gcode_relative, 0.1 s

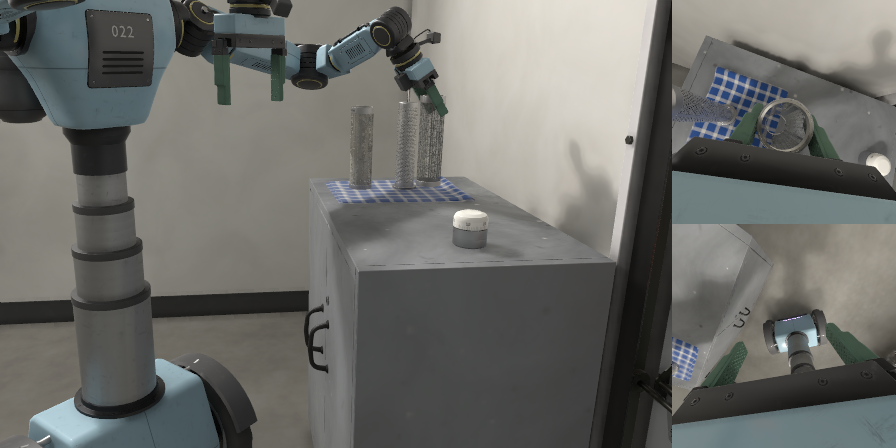R 422 14 1063, 0 0 -100, 0 -100 0, 110. L 469 559 1013, 34 44 -83, 79 -62 0, 57. Camera 1120 -702 1130, -57 78 -27, 80 60 2

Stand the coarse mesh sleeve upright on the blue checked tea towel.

T1 G91 G1 X0.0 Y-0.1 Z0.0
T2 G91 G1 X-18.1 Y-3.5 Z-2.7 A0.0 B0.0 C0.7 S51.5
